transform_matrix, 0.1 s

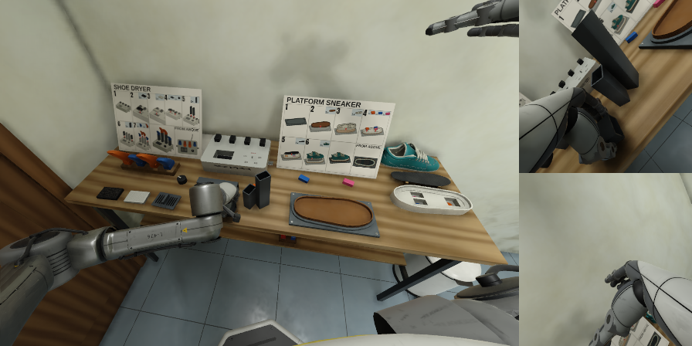R 475 -456 564, 93 22 -30, 24 -97 4, 104, tips 9 -10 133, 25 112 135, 7 113 135, -11 113 131. L 552 -3 20, 9 13 -99, -84 55 0, 40, tips 14 -22 134, 25 -78 135, 7 -78 135, -11 -43 69. Base. Camera 132 -20 632, 67 -16 -73, -23 -97 0
right matrix: 0.282 0.240 0.929 0.475 0.109 -0.970 0.218 -0.456 0.953 0.040 -0.299 0.564; gripper: 0.104; thumb: 0.009 -0.010 0.133; index: 0.025 0.112 0.135; middle: 0.007 0.113 0.135; ring: -0.011 0.113 0.131
left matrix: -0.543 -0.835 0.087 0.552 -0.825 0.550 0.132 -0.003 -0.158 0.000 -0.987 0.020; gripper: 0.040; thumb: 0.014 -0.022 0.134; index: 0.025 -0.078 0.135; middle: 0.007 -0.078 0.135; ring: -0.011 -0.043 0.069
base: 0.000 0.000 0.000

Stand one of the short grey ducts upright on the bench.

right matrix: 0.281 0.240 0.929 0.475 0.109 -0.970 0.218 -0.456 0.953 0.040 -0.299 0.564
left matrix: -0.543 -0.835 0.087 0.552 -0.825 0.550 0.132 -0.003 -0.158 0.000 -0.987 0.032; gripper: 0.025; thumb: 0.015 -0.038 0.131; index: 0.024 -0.068 0.133; middle: 0.007 -0.068 0.132; ring: -0.011 -0.043 0.066
